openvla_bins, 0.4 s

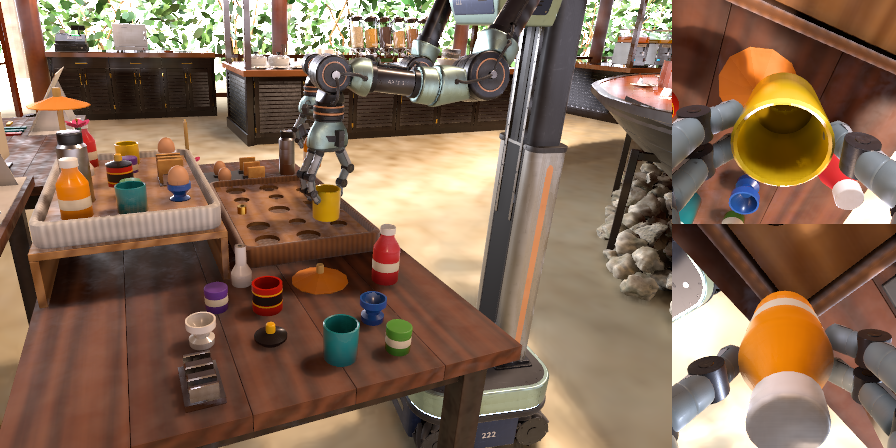R -72 -251 1559, -3 93 37, -97 -12 21, 47, tips 0 -32 145, 12 32 146, -12 32 146. L -19 -66 1023, -3 93 36, 76 -21 61, 49, tips 0 33 145, 12 -32 146, -12 -33 147. Base. Camera 1259, 3 -93 -37

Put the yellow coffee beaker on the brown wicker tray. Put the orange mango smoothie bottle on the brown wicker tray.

128 128 128 128 128 128 65 128 128 128 128 128 128 128 128 128 98 127 190 128 137 132 69 128 128 128 128 128 128 128 128 128 128 128 128
